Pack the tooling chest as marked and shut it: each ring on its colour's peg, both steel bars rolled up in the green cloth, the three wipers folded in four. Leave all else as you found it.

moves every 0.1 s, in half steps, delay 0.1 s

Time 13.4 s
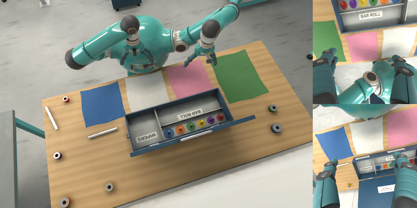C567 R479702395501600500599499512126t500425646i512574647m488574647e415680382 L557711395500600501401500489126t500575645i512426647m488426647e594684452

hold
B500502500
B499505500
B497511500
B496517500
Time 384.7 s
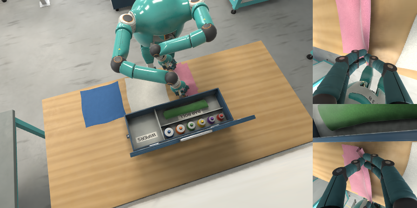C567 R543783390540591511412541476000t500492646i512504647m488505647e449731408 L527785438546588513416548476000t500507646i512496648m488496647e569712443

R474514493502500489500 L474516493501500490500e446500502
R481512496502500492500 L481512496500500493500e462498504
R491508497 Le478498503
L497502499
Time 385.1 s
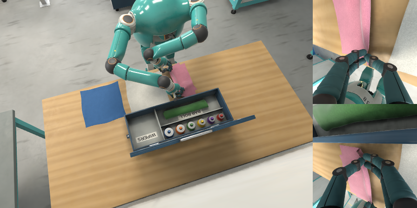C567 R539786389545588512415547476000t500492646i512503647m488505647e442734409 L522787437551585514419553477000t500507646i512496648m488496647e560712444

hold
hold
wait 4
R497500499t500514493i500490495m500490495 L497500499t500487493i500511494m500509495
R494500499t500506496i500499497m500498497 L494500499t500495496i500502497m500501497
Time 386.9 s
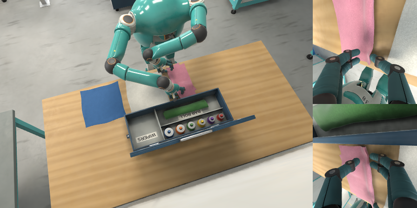C567 R538786389545588512415547476023t500479646i512519646m488519646e442734409 L522787436551585514418553477023t500521646i512481646m488481647e560712444

R488468496497500509500 L486470497497500509500
R494460499495500515500 L494460499494500516500
R508456502494498523500 L508454502494500523500
R521454503493500529500 L520454506494500528500
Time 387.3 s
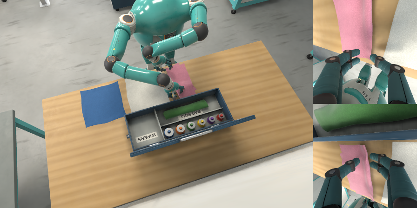C567 R536779389537592510411538475023t500479646i512519646m488519646e446727409 L519780436543590512414544475023t500521646i512481646m488481647e566706445

R530454506492500532500 L530456506493500529500
R534458509493500529500 L534460509491500530500
R541470511493500526500e587460512 L541468511493500526500e597480527
R547480512492500524500 L548480511495500522500e594488529
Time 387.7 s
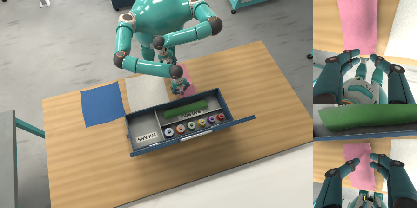C567 R542769390517599505405517474023t500479646i512519646m488519646e464718410 L525771437522597506406523473023t500521646i512481646m488481647e586701450

R552486514494500523500 L551486512495500522500
R552490514494500520500 L552490514496500519500
R543492510495500515500 L541494511495500515500
R529494507495500511500 L529496507498500511500
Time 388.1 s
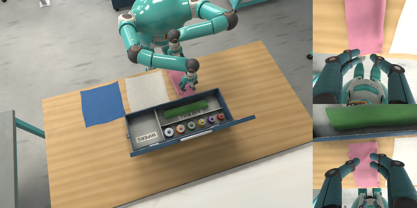C567 R552767393500600501404500473023t500479646i512519646m488519646e482715415 L536768440507600502404507473023t500521646i512481646m488481647e605701457

R514498503 L514498503
hold
R499500498500500500500 L500500500500500500500
hold
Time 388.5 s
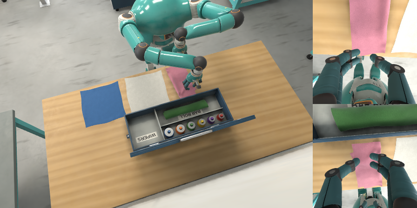C567 R555766394497600499404497473023t500479646i512519646m488519646e486714417 L538768441503600501404504473023t500521646i512481646m488481647e608702459

hold
R503510505 L503510501
R503522508 L506520501
R505534511 L510534501
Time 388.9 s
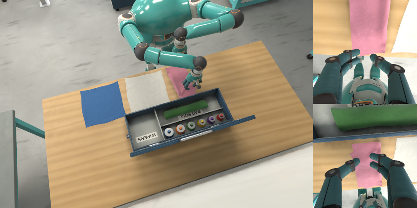C567 R555768394497600499404497473023t500479646i512519646m488519646e486715416 L539769441503600501404503473023t500521646i512481646m488481647e609703459

R507544514 L511544502
R509548518 L511546502e509520496
R507548517 L513548501e508518497
R504548514 L511548502
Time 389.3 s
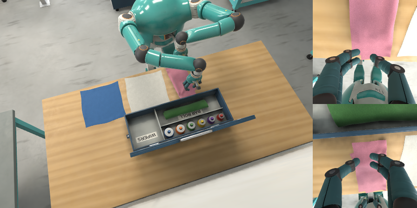C567 R557777398497600499404497473023t500479646i512519646m488519646e486720415 L541779442503600501404503473023t500521646i512481646m488481647e611707458

R505548511 L508548502
R504538507 L506538501
R501528502 L503528501
R500514500 L500514500
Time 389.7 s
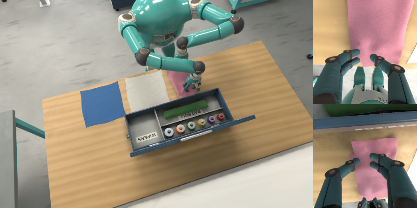C567 R558786399497600499404497473023t500479646i512519646m488519646e486724414 L543788442503600501404504473023t500521646i512481646m488481647e612712456

hold
hold
R500504500 L500504500
R500508500 L500508500
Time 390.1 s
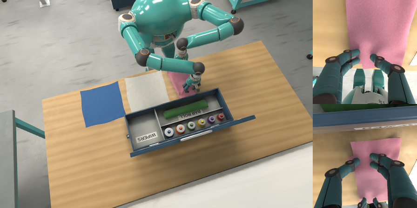C567 R558787399497600499404497473023t500479646i512519646m488519646e486724414 L543789442503600501404503473023t500521646i512481646m488481647e611712456

R500508500 L500508500
R500506500 L500506500
R500504500 L500504500
hold
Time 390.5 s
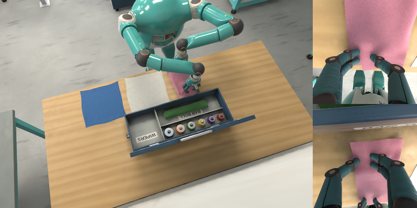C567 R558789399497600499404497473022t500480645i512519646m488519646e486725414 L543790442503600501404503473022t500520646i512481646m488481647e611713456

Lt500499500
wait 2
R500502500500498500500 L498502501
R499502503500496500500 L496502501500498500500
R501502504501494502500 L493500500500494500500
R502502503501494502500 L491500501500492500500
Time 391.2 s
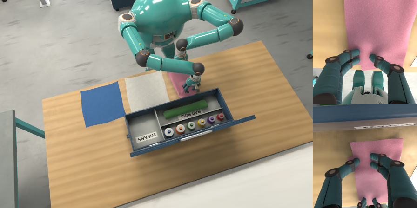C567 R558789400497600499404497471022t500480645i512519646m488519646e486725414 L542790442503600501404503471021t500519645i512481646m488481647e611713455

R502502503500492500500 L490500499500492500500t500501500
R501502504500492500500 L490500499500492500500
R501502504500494500500 L493502500500494500500t500502500
R502502503500496500500t500499501 L494502499500496500500
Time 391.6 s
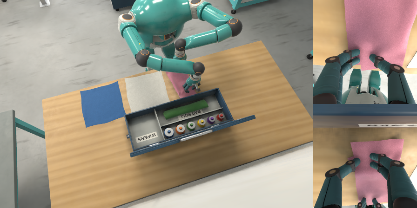C567 R558789400497600499406497466021t500481645i512519646m488519646e486725414 L540790442503600501406504466022t500519645i512481646m488481647e609713455

L497500499
hold
Rt500498501
Lt500501501
R500500500t500497501
R500494500 L500494500
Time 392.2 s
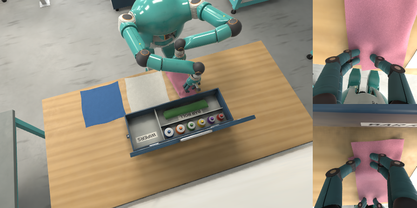C567 R558789401497600499406497465021t500481645i512519646m488519646e486725414 L540790442503600501406503465023t500520645i512481646m488481647e609713454

R501488502 L501486502
R504482502498502504500 L506482506501502497500
R508482504497502507500t500501499 L512484514t500499500
R513490506497504509500 L518490520502504496500e508484512
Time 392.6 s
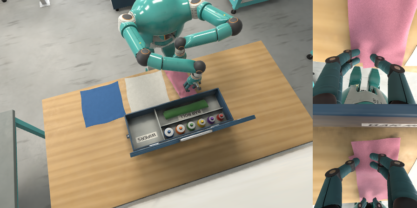C567 R559786401495600498406494466023t500479646i512519646m488519646e488723415 L541787444504600501406505466023t500521646i512481646m488481647e609711455

R513496506496506512500 L521496522501506494500
R513498506496506512500 L521500525503508493500
R513498506496506512500 L521500525503506493500
R513500506496506512500 L521502525503506493500
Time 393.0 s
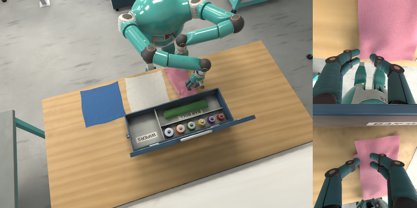C567 R562785403486599496406485470022t500480645i512519646m488519646e497723420 L545787449509600503405509470022t500520646i512481646m488481647e611709458

R513504506496506512500 L520506523501506494500
R508510504 L513512513
R504514502 L505514504
L500510500502500499500
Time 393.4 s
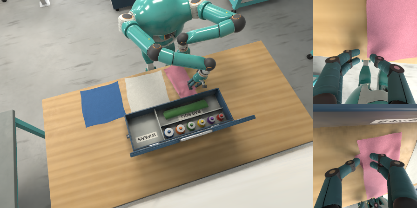C567 R563787404480598495406479473022t500480645i512519646m488519646e502725423 L548789452511599503404512473022t500520646i512481646m488481647e613710458

R500504500
hold
hold
R499502498 L500502500
R498506497 L500506500
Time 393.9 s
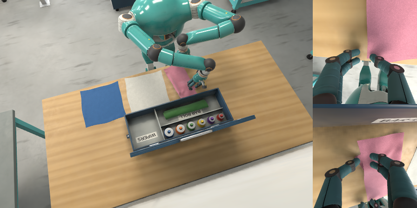C567 R563788403480598495406480473022t500480645i512519646m488519646e502725423 L548789452512599504404512473022t500520646i512481646m488481647e613710458

R498506497 L500508500
R499506498 L500506500
L500504500
Lt500501500
